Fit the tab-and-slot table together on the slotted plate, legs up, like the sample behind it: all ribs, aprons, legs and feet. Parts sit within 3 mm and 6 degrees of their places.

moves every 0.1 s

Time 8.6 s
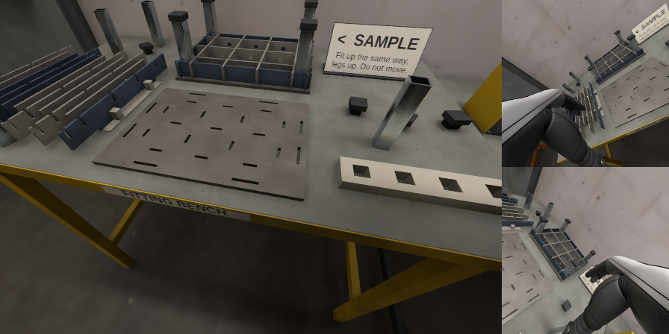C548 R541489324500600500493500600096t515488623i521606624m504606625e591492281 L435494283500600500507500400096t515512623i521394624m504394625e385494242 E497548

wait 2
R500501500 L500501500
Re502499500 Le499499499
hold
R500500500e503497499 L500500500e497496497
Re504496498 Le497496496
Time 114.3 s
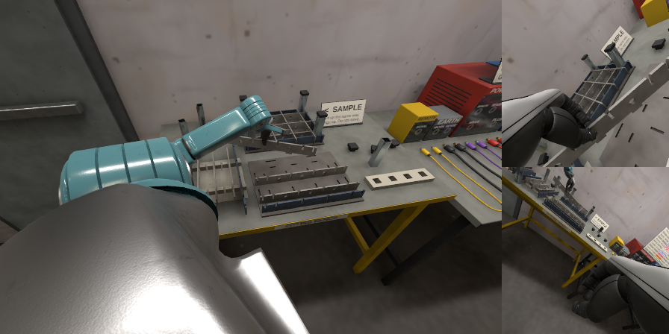C544 R633595213500600500501500600013t515533624i521561625m505560625e592536132 L515615403502599512485512402000t515458624i521444625m504444625e447586338 E562544

L555510514501481500500
L554509513501481500500
L550510511501482501500
L538513508501487501500
L525517505501492501500
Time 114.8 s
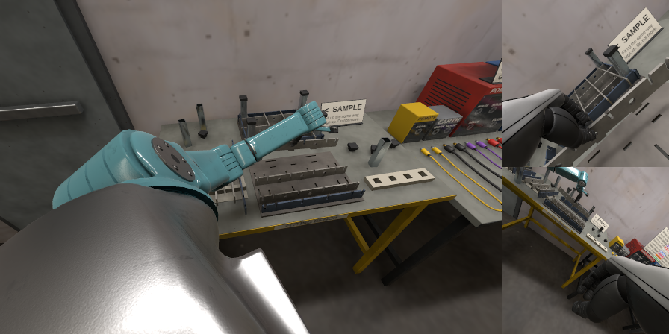C544 R632596213500600500501500600013t515533624i521561625m505560625e592536132 L540621410498599513516513402000t515459624i521444625m504444625e483588341 E562544

L512520503
L504521501
L500521500
L500520499500500500500
L500516500
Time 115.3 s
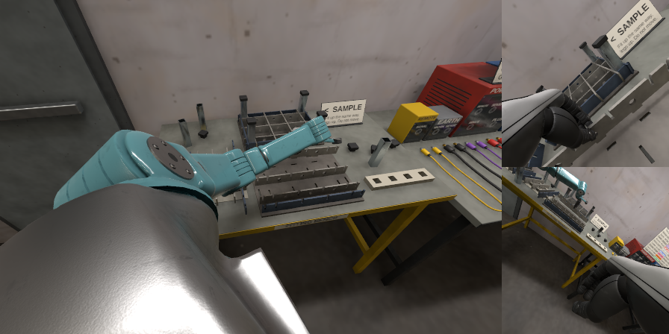C544 R633595213500600501501499600013t515533624i521561625m505560625e592536132 L544633410497599513519513403000t515459624i521444625m504444625e489590338 E562544

L499511500
L499505500
hold
hold
L500498499
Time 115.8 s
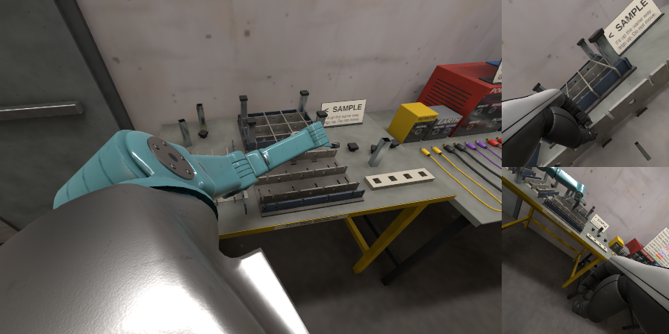C544 R633596213500600501501499600013t515533624i521561625m505560625e592536132 L543636411497599513519513403000t515459624i521444625m504444625e490591337 E562544

L500499499
L500500499499500499500
L500500499
L500501499498500498500
L500501499498500498500t501479491
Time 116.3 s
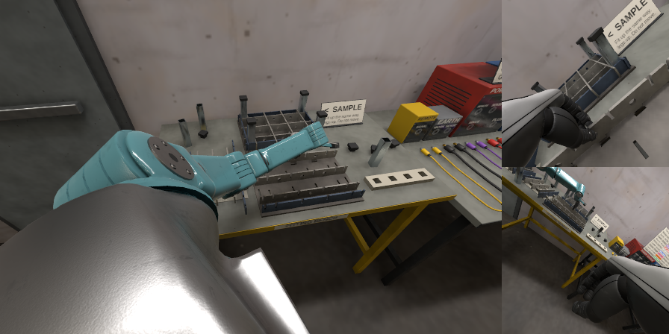C544 R633596213500600501501499600013t515533624i521561625m505560625e592536132 L544637410498599511519511403000t515459624i521444625m504444625e489591337 E562544

L500501499498500498500
L500501499499500498500
L500501499
L500501499499499499500
L501502499
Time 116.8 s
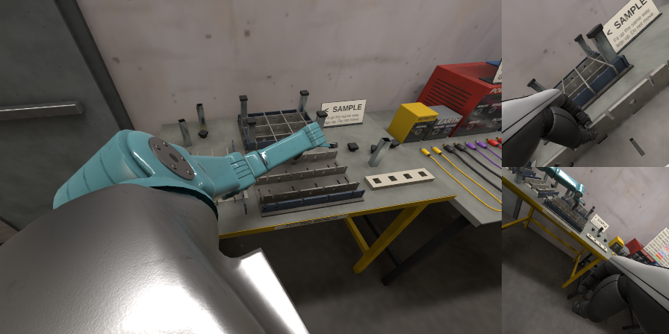C544 R633595213500600501501499600013t515533624i521561625m505560625e592536132 L544638410501600509520509402000t514458624i521444625m504444625e489591337 E562544

L501502499500500500500
hold
L500499500
hold
hold
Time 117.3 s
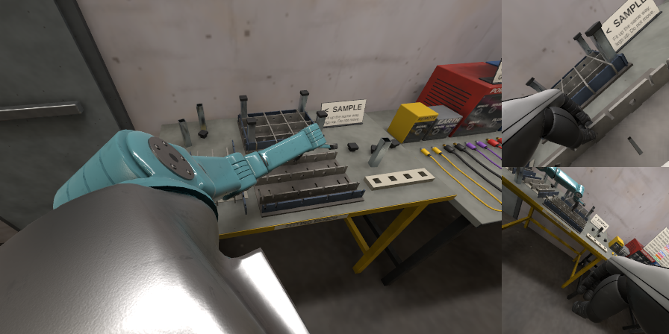C544 R633595213500600501501499600013t515533624i521561625m505560625e592536132 L544640410501600509520508402000t514458624i521444625m504444625e489591337 E562544

L500499499501500500500
L500500499502500500500
L500501499502500500500
L500501499502500500500t501484494i500512495m500506497
L500501499502500500500t500495498i500504498m500502499
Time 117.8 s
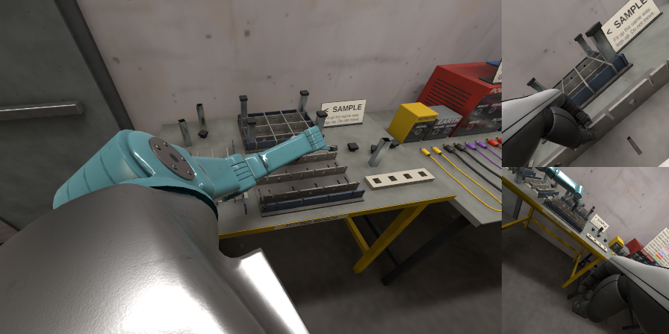C544 R633595213500600501501499600013t515533624i521561625m505560625e592536133 L544641410501599511520511403000t514459624i521444625m504444625e489592336 E562544

Lt500501500i500499500m500499500
Lt500501500i499498500
Lt500501500i499498500m500498500
Lt500502500i500498500m500498500
Lt500507500i500495500m500495500
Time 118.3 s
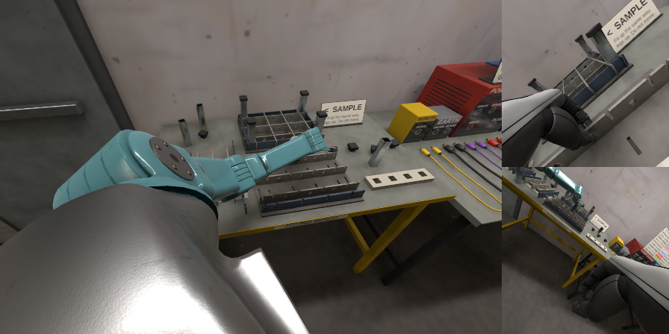C544 R633596213500600501501499600013t515533624i521561625m505560625e592536133 L544641410501599512520512403005t514461625i520441625m504441625e489592336 E562544

Lt501506500i500496500
Li500499500m500498500
Lm500501500
hold
hold
L500499500
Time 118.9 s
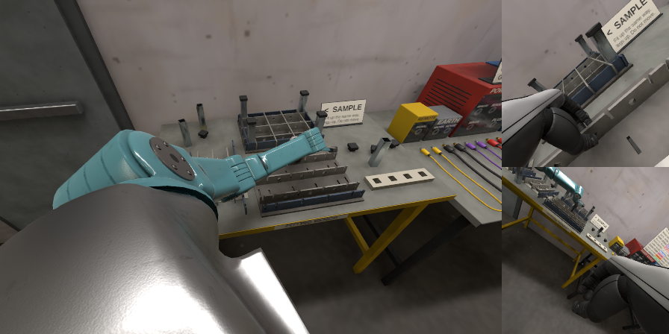C544 R633596213500600501501499600013t515533624i521561625m505560625e592536133 L544641410501599512520512403013t515467624i521439625m504439625e489592336 E562544

L500493500
L499485500
L496472500
L492464498500502500500i500501500m500501500
L482472496499512501500
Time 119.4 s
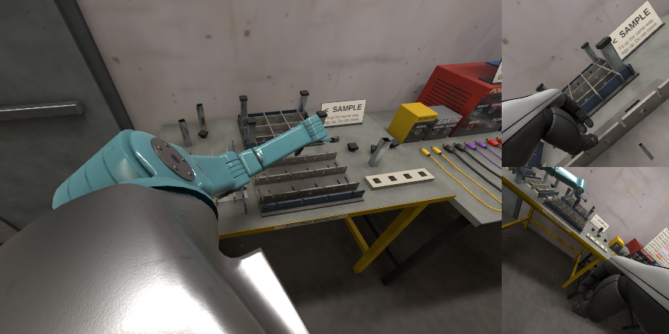C544 R633596213500600501501499600013t515533624i521561625m505560625e592536133 L542629409502599512517512402012t515467624i521439625m504439625e485591338 E562544

L473487493499524502500e443497509
L464497491499531502500
L460501489499534501500
L458502488499534501500
L458502487498534501500
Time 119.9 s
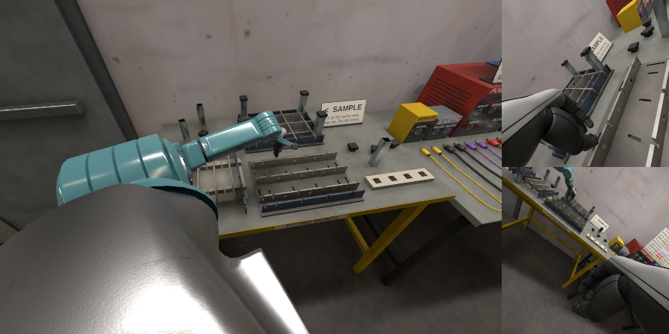C544 R633595213500600501501499600013t515533624i521561625m505560625e592536133 L522628403504599510463510408012t515467624i521440625m504440625e451586340 E562544

L458502488498534501500
L459501488498534501500
L460501489499532501500e461464494
L461501490499531501500e472475492
L461502492499530501500e480487490
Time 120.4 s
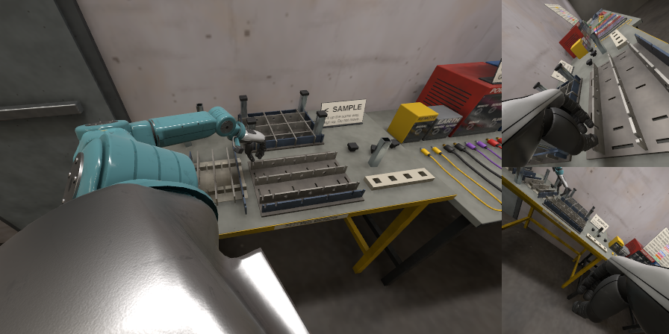C544 R632595213500600501501499600013t515533624i521561625m505560625e592536133 L504628397505600504421507440012t515467624i521440625m504440625e427567337 E562544

L462501492499530501500
L466504492499528501500
L472507494500524500500
L481512496500515500500
L490515498499507501500
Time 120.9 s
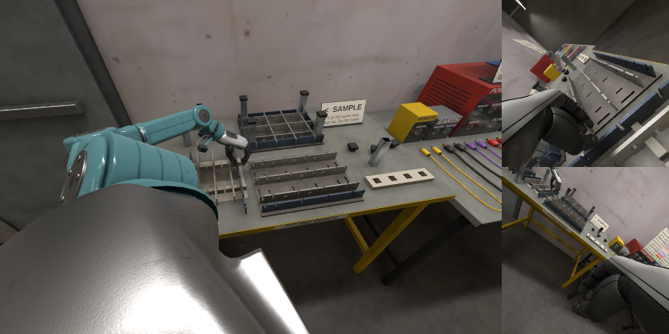C544 R633595213500600501501499600013t515533624i521561625m505560625e592536133 L488632393506600501402506480012t515467624i521440625m504440625e423570332 E562544

L495513499
hold
hold
hold
L499504501501499500500
L499509502
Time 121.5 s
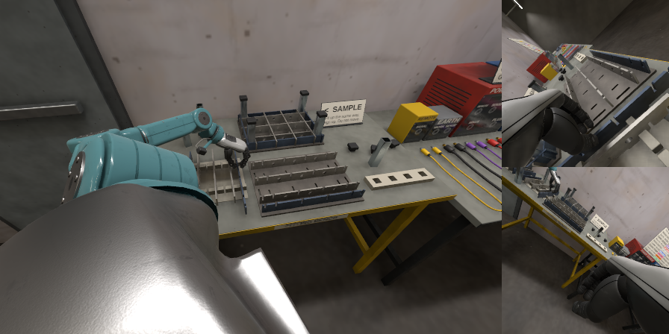C544 R633595213500600501501499600013t515533624i521561625m505560625e592536133 L488635393505600501402505481012t515467624i521440625m504440625e424571332 E562544

L499514501
L500514501
L500511500
hold
hold
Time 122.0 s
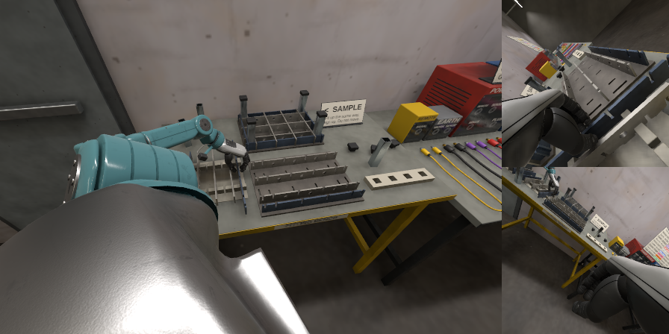C544 R633595213500600501501499600013t515533624i521561625m505560625e592536133 L487640393505600501402505480012t515467624i521440625m504440625e426574332 E562544

Lt500497500i500503500m500503500
Lt500495500i500505500m500505500
Lt500495500i500505500m500505500
Lt500495500i500506500m500505500
Lt500495500i500506500m500505500
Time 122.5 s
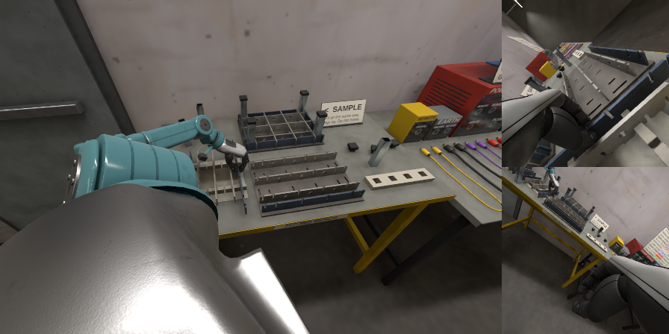C544 R633595213500600501501499600013t515533624i521561625m505560625e592536133 L487640393505600501402505480003t515463625i521445626m504445626e426574332 E562544

Lt501495498i500503498m501501499
L499501500t502486495i500508496m501503498
Lt503479490i499512493m501506496
L500500500t502478490i499514493m500507496
Lt502479491i499515494m500508496
hold
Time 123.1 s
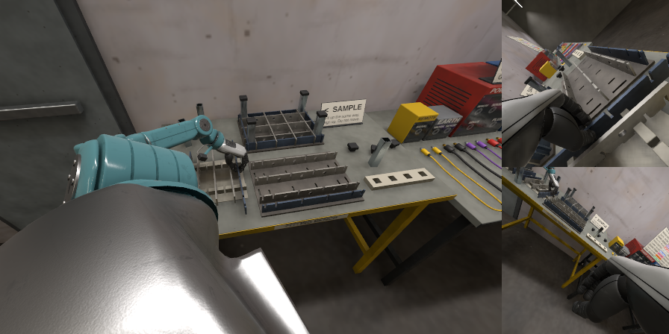C544 R633595213500600501501499600013t515533624i521561625m505560625e592536132 L487640393505600502402505480000t515460624i523446625m504446625e426574332 E562544

hold
hold
L500496499
L500490499
L500480500
L500471500e492485502
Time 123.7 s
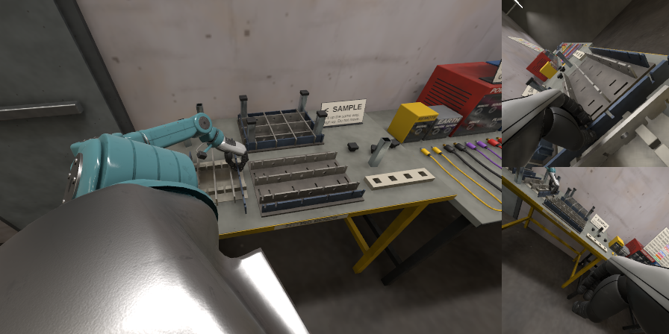C544 R632595213500600501501499600013t515533624i521561625m505560625e592536132 L487637393505600501402505480000t516461624i523447626m504446625e425572332 E562544

L501460500e491482502
L503456501500499500500e492484501
L507467503500493500500e495488501
L510484505500486500500e497492501
L513494506500482500500e499494502
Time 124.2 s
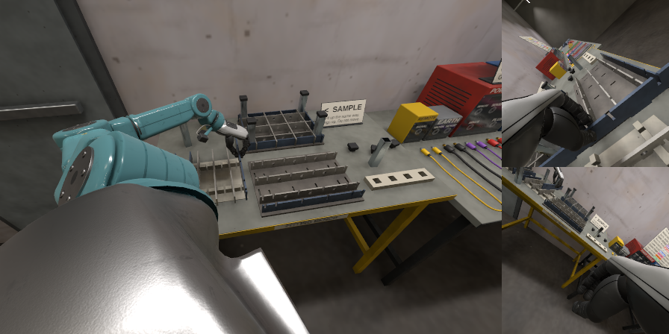C544 R633595213500600501501499600013t515533624i521561625m505560625e592536132 L489622394505600502405505471000t515461624i523447625m504445625e421566332 E562544

L514497506500480500500e500492504
L516498506500480499500
L515498506500480499500
L515498507500480500500t503478491
L515498507500480500500
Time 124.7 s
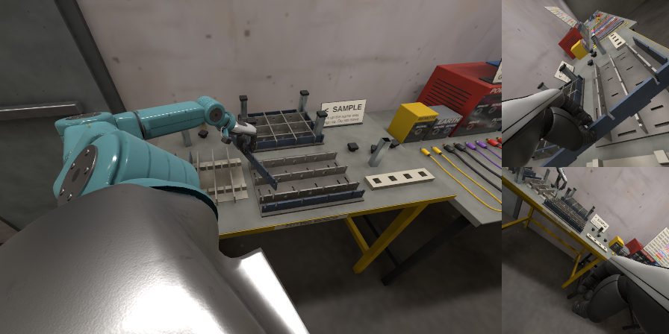C544 R633595213500600501501499600013t515533624i521561625m505560625e592536132 L497622398503600503421505439000t515461624i523447625m504445625e423562335 E562544

L516498507500480500500
L516498506500480500500
L515498506500480500500
L515498506500480499500
L515498507500480499500t504478491i496514493
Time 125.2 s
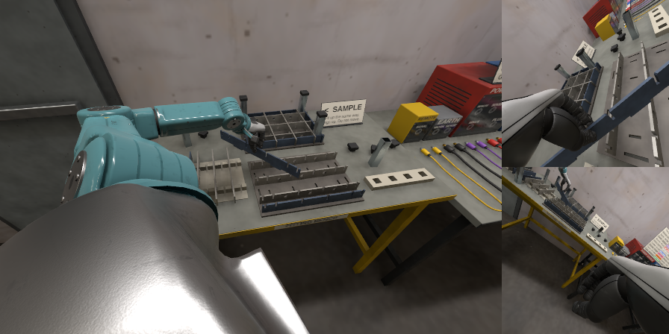C544 R633595213500600501501499600013t515533624i521561625m505560625e592536132 L505622401502600504447505415000t515461624i523447625m504445625e429561341 E562544

L515498507500481500500
L514498506501482500500
L513498505501483500500
L512497507500483500500i502514494e521507509
L514497509500483500500
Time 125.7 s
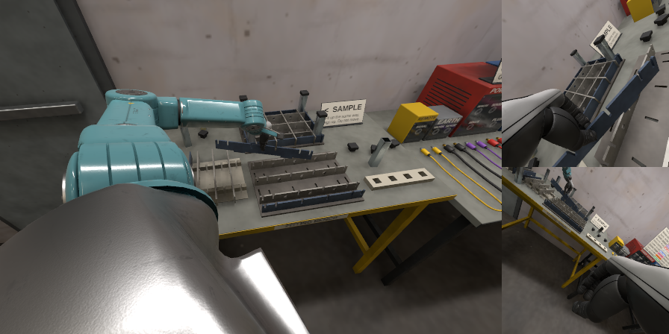C544 R633595213500600501501499600013t515533624i521561625m505560625e592536133 L511622405500600505477505403000t516461624i519446625m504448624e440558349 E562544

L523498510500483499500
L535497516501484499500t500478491i498516493m501504498e553553495
L546497520501484499500e570547495
L551498521500484500500
L550498521500485500500
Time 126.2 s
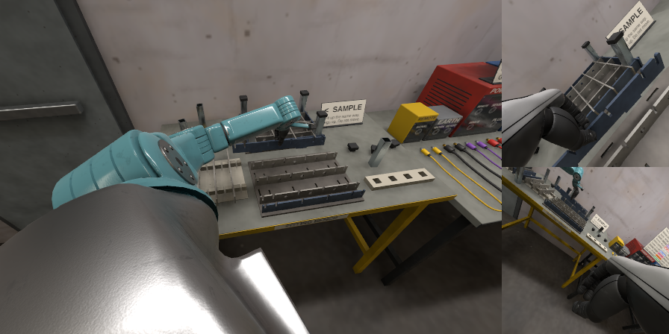C544 R633596213500600501501499600013t515533624i521561625m505560625e592536132 L527622413499600505504505400000t516461624i517446625m505447625e469579348 E562544

L540504517501488500500
L527512512501492500500
L513517506501496500500
L505519502
L500520500
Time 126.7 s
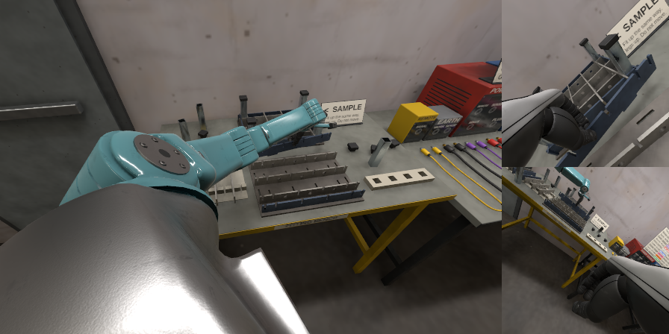C544 R633595213500600501501499600013t515533624i521561625m505560625e592536132 L542629420497600505520505402000t516460624i517446625m505447625e491579346 E562544

L500519500
L500515500t501479491
L500510500
L500505499
hold
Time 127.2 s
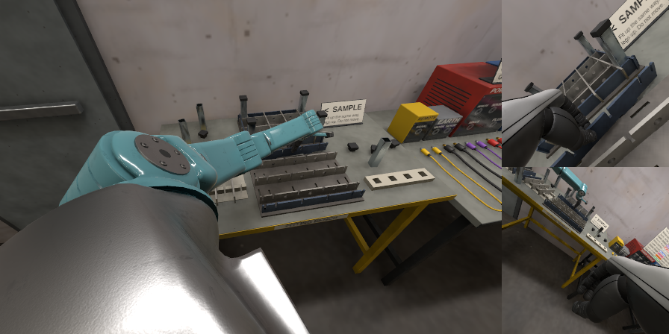C544 R633595213500600501501499600013t515533624i521561625m505560625e592536132 L541637420498600505520505402000t516460624i517446625m505447624e493581344 E562544

hold
L501500500t500479491i503516493
L501502500500500499500
L502504499
L502506499
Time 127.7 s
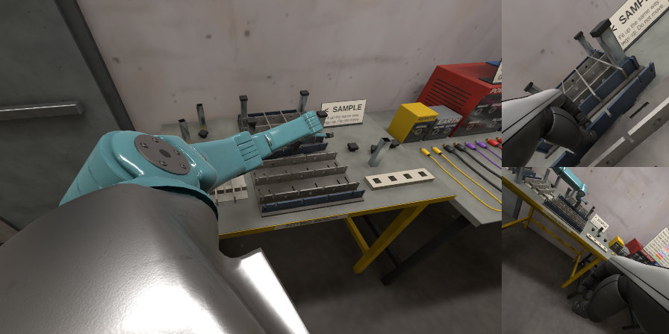C544 R633595213500600501501499600013t515533624i521561625m505560625e592536133 L542637420498600505520506402000t516460624i520446625m505447624e493581344 E562544

L502507499500501499500
L501508499
hold
L501508499t498479491i500516493
hold
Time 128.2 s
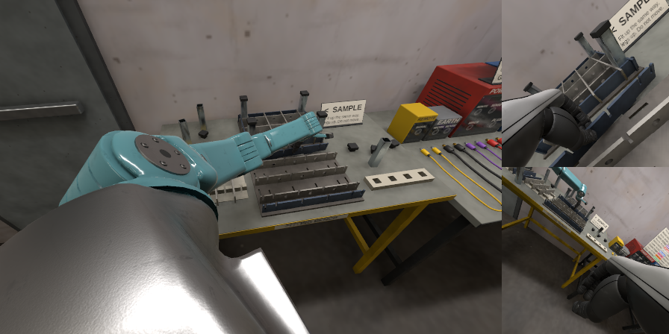C544 R633596213500600501501499600013t515533624i521561625m505560625e593536133 L542637420499600506520506402000t516460624i520446625m505447624e493581344 E562544

L501508499
Li498515494m499504499
L500509499t499489496i498508497m500502499
Lt500501500i499500500m501500500
L500509499499500501500i500499500m501499500
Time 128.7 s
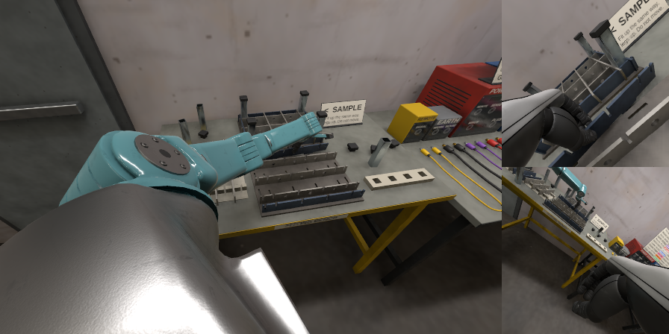C544 R633596213500600501501499600013t515533624i521561625m505560625e592536133 L543638420500600506520506402001t516461624i521444626m505447625e494581344 E562544

Lt500501500i501499500m500499500
Lt500501500i501498500m500498500
Lt500502500i500498500m500497500
Lt500503499i500498499
Lt500502500
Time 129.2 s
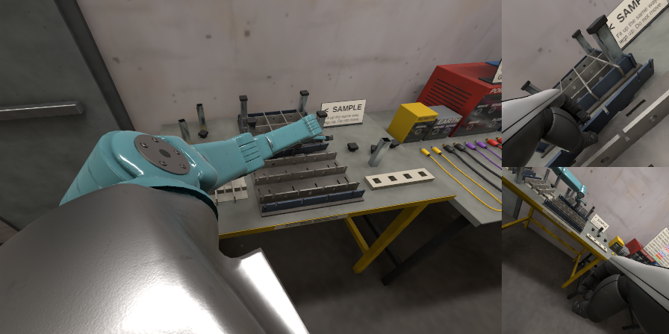C544 R633595213500600501501499600013t515533624i521561625m505560625e592536133 L542640420499600505520505402006t516464624i522442626m505444625e494581343 E562544

Li500499500m500498500
Lt499500500i499499500m499498500
Lt499500500i499500500
L499499500500498500500
L499498500500495500500
L499496501500492500500
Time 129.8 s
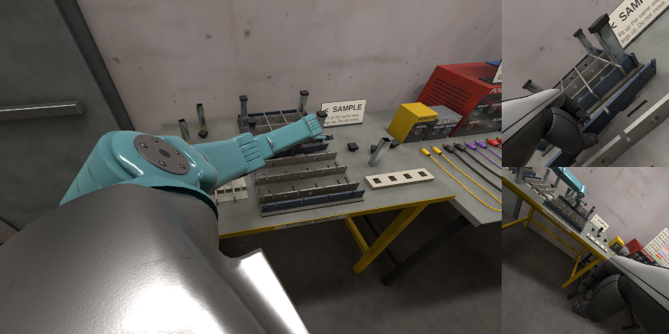C544 R633595213500600501501499600013t515533624i521561625m505560625e592536133 L542639420499600505523505403009t515465624i521441625m504441625e495581343 E562544

L498496501500490500500m500499501
L498495501500490499500
L498496501500491500500
L499497500500494500500
L500499500500496500500
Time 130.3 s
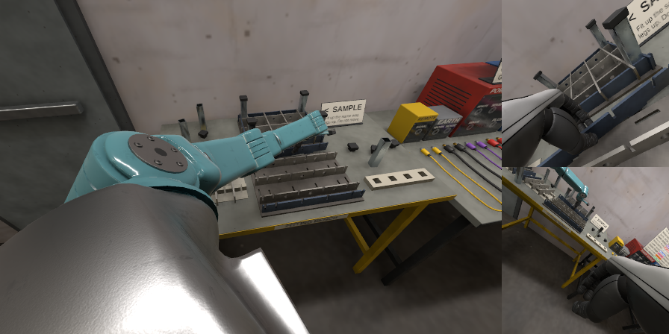C544 R633595213500600501501499600013t515533624i521561625m505560625e592536133 L541637420498600505538505407010t515466624i521441625m504440626e500578343 E562544

hold
hold
hold
Lt500495500i500505500m500506500
hold
Lt500495500i500505500m500506499
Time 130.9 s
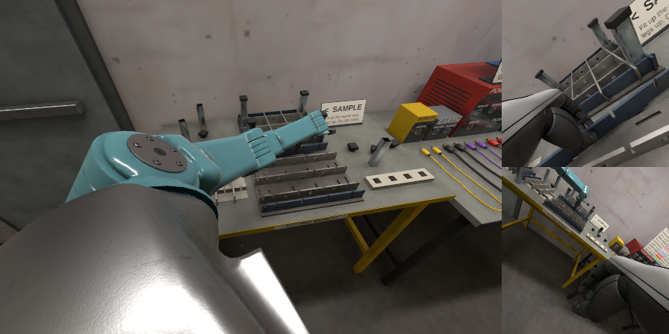C544 R633595213500600501501499600013t515533624i521561625m505560625e592536133 L541637420499600505539505408003t515463624i521444626m504444626e500578343 E562544

Lt500501500i500506500m500501499
L499499500t500495498i499503499m500502499
L499497500t501486495i499508496m500505498
L500496500t502477491i499511494m500507497
L500496500t502478491i499513494m500507497
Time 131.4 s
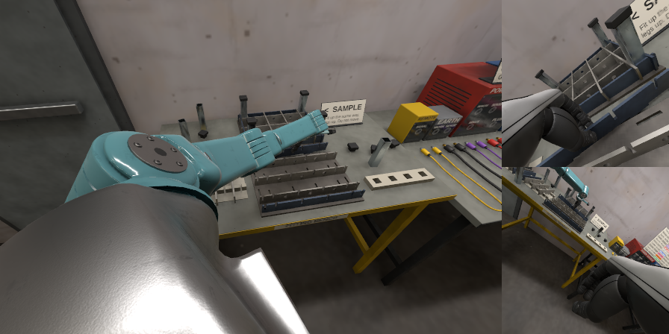C544 R633595213500600501501499600013t515533624i521561625m505560625e592536132 L541637420498600505539505408000t515461624i521446625m504446625e500578343 E562544

Lt502478491m501508496
hold
hold
hold
L500498500500501500500
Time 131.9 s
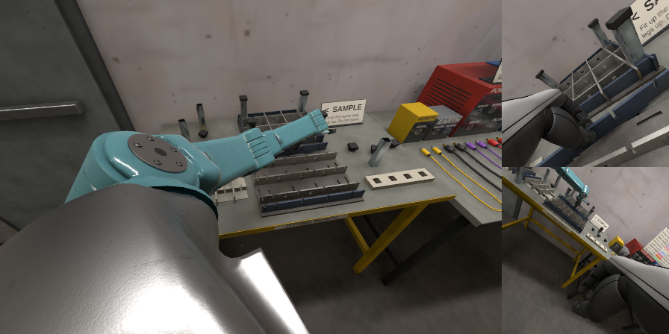C544 R633595213500600501501499600013t515533624i521561625m505560625e592536132 L541637420498600505539505408000t515461624i521446625m505446625e500578343 E562544

hold
L500498499501502499500
L500498499501502498500
L499499499501503498500
L500499499501504498500
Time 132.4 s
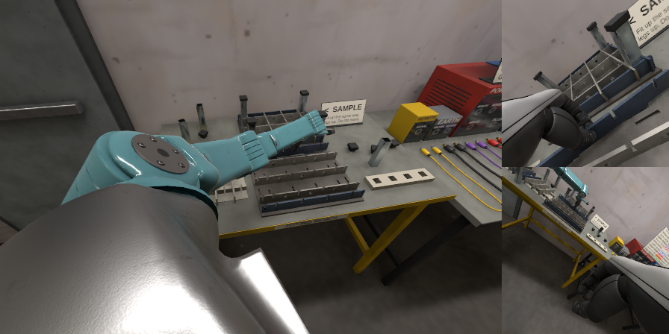C544 R633595213500600501501499600013t515533624i521561625m505560625e592536132 L541637420501600506535506407000t515461624i521446625m505446625e496580343 E562544

L499499499501504498500
L499499499501504497500
L499500499501505497500
L499500499501505496500
L499499499501505496500
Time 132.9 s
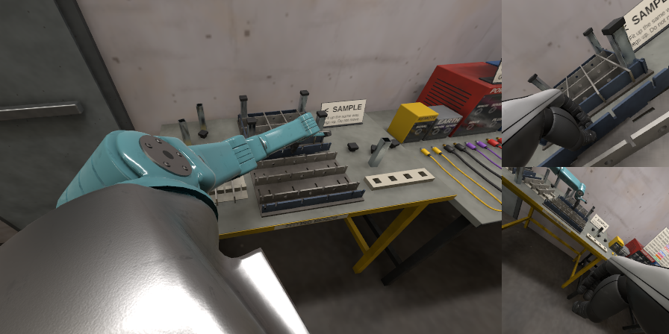C544 R633595213500600501501499600013t515533624i521561625m505560625e592536132 L541638419507599508528506404000t515461624i521446625m505446625e490583343 E562544

L499499499501505497500
L499499499501504498500
L499499499501503498500
L500499499501503498500
L500499500501503498500
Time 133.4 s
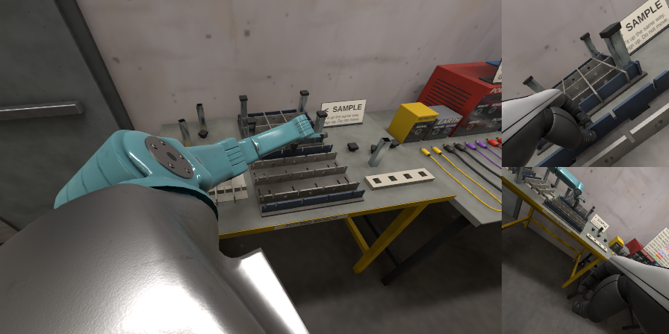C544 R633595213500600501501499600013t515533624i521561625m505560625e592536132 L541638419511599509521507402000t515461624i521446625m505446625e485585343 E562544

L500496500
L499496499500501499500
L499497499
hold
hold
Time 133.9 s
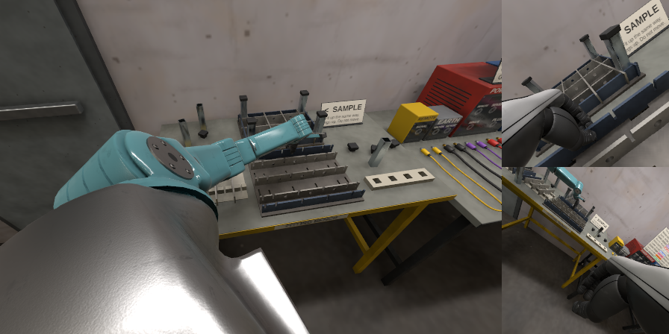C544 R633595213500600501501499600013t515533624i521561625m505560625e592536132 L541638419512599509520506402000t515461624i521446625m505446625e483585343 E562544

L500498500
L500499500501500499500
L500500500501501499500
L500501499501501498500
L500501500501501498500
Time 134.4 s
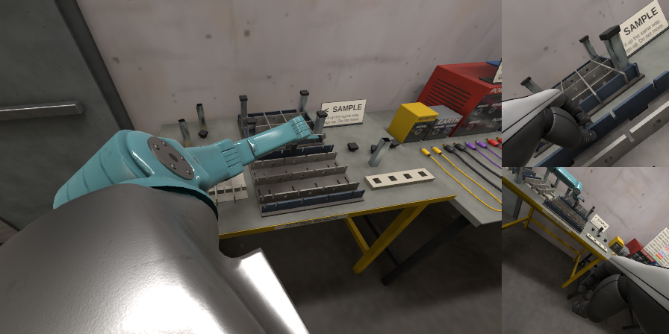C544 R633595213500600501501499600013t515533624i521561625m505560625e592536132 L541639419514598510519507402000t515461624i521446625m505446625e482586343 E562544

L499502500
L499502500
L500503499
L500502499501500500500
hold
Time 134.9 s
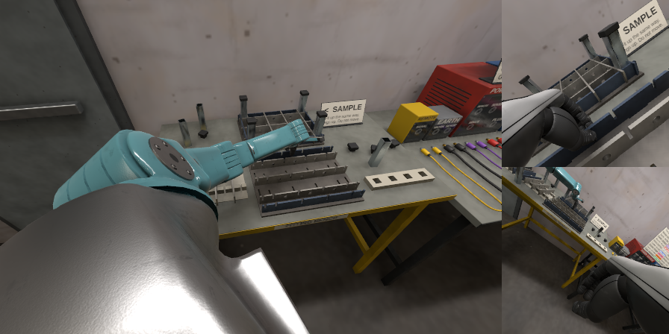C544 R633595213500600501501499600013t515533624i521561625m505560625e592536132 L540641419515598511519508402000t515461624i521446625m505446625e482586343 E562544

hold
hold
hold
L500498500
L500500500
L500501500
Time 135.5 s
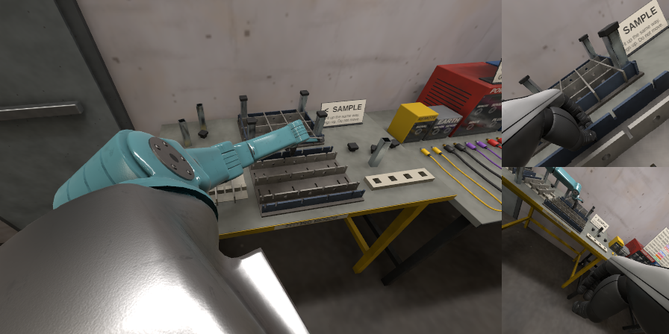C544 R633595213500600501501499600013t515533624i521561625m505560625e592536132 L541641419515598511519508402000t515461624i521446625m505446625e482587342 E562544

L500502500t501484494i499510496m500506498
L500501500t500494498i500504499m500502499
Lt500501500i500499500m500499500
Lt500501500i500499500m500499500
Lt500501500i500498500m500498500
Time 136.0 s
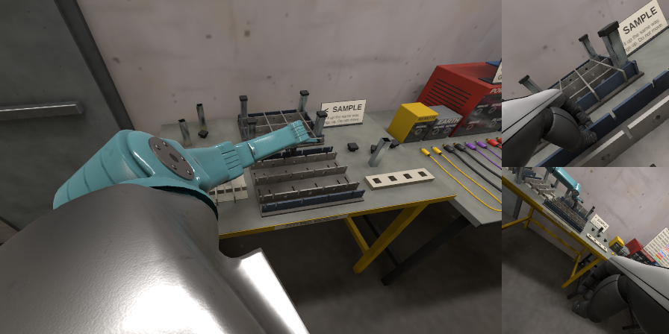C544 R633596213500600501501499600013t515533624i521561625m505560625e592536133 L541641419515598511519509402003t515463624i521444626m505445626e482587342 E562544

Lt500502500i500498500m500497500
Lt500504500i500495500m500495500
Lt500505500
Lt500503500
hold
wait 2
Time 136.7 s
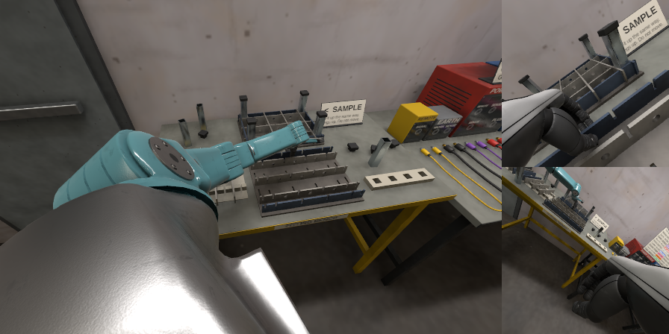C544 R633595213500600501501499600013t515533624i521561625m505560625e592536133 L541641419515598511519508402013t515467624i521439626m505440626e482587342 E562544

L500499500
L500494500e495496503
L498487499500501500500t500499500
L490481497500504500500
L479480494500508500500
